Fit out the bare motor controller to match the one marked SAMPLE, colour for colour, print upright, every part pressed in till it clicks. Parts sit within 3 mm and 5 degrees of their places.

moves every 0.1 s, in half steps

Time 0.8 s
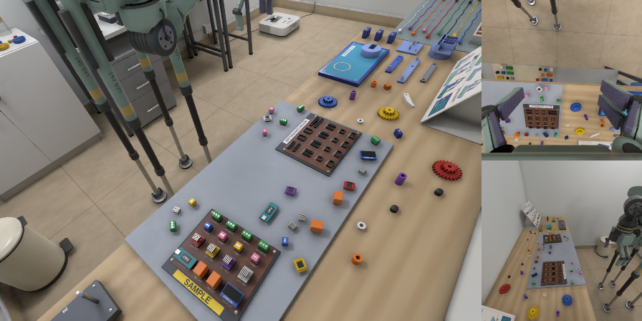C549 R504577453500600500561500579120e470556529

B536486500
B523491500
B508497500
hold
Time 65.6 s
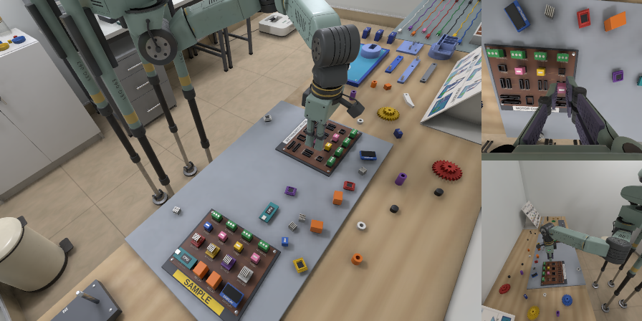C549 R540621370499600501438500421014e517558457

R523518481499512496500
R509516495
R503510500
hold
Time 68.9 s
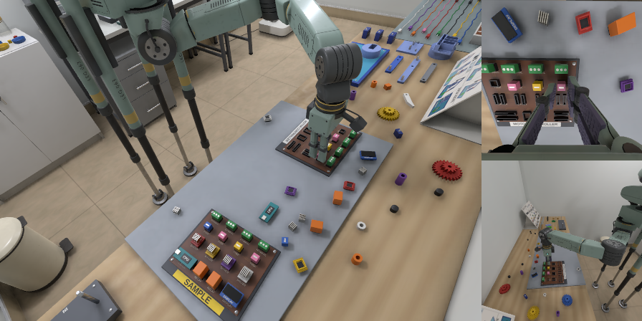C549 R542629368500600500436500423020e518562454

R516468474500490500500
R529476453500482500500
R541484433500474500500
R544494425500470500500
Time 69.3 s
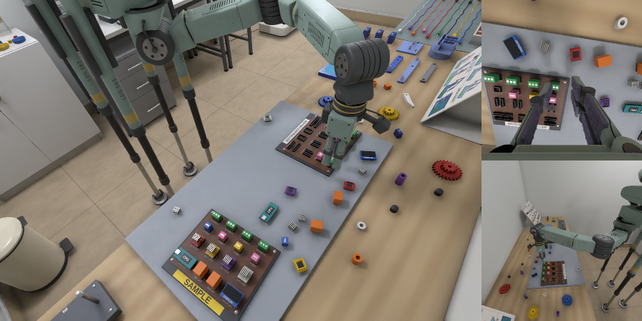C549 R548623358500600500446500416034e518560443

R543502426500472500500
R535510441499478499500
R524516461500484497500
R512516480
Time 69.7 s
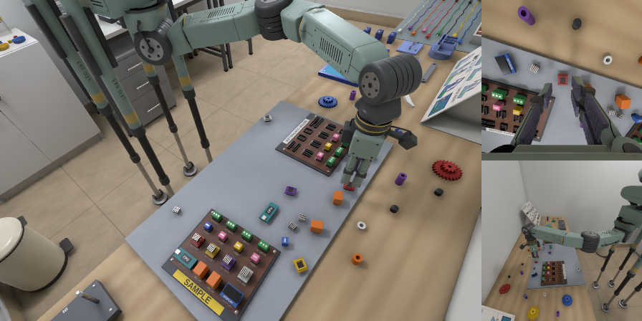C549 R556625345499600501462500407034e517563426

R504514493499498499500
hold
hold
R500500500
hold
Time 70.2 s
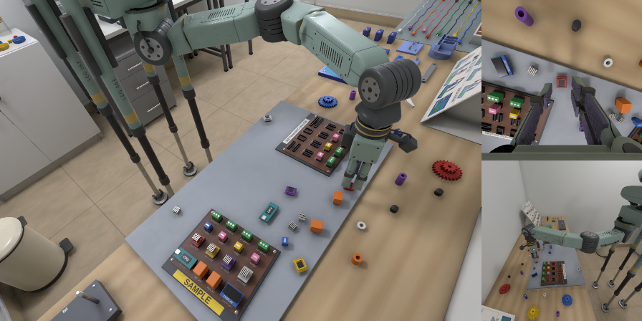C549 R556626344500600500463500407034e517564426

hold
R500512500
R497524500
R497530500
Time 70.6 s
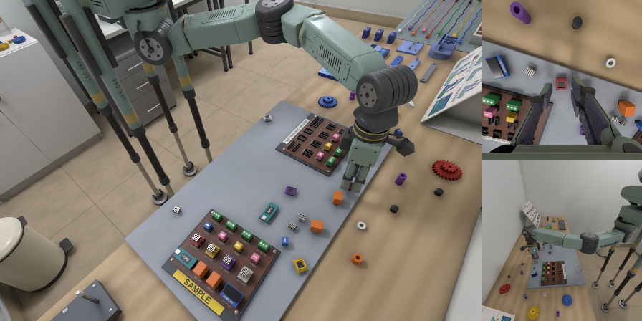C549 R556629344500600500462500407034e517565426

R500526500
R500522500
R500516500
hold
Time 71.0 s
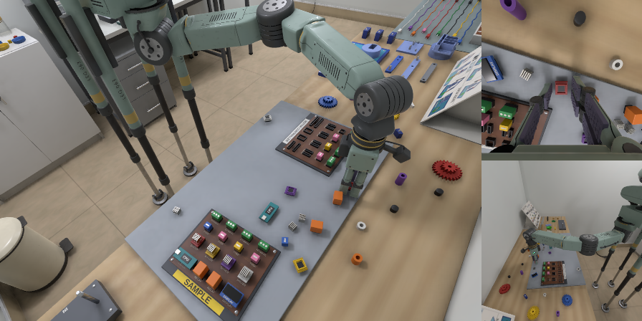C549 R556634344500600500462500407034e518568426

R500502500
R500500500500500500477
hold
hold
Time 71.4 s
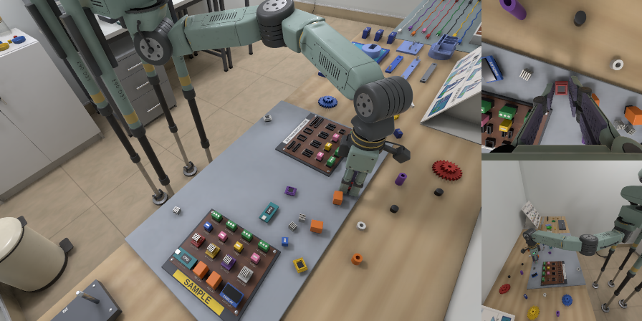C549 R556634344500600500462500407022e518568426

hold
hold
hold
hold
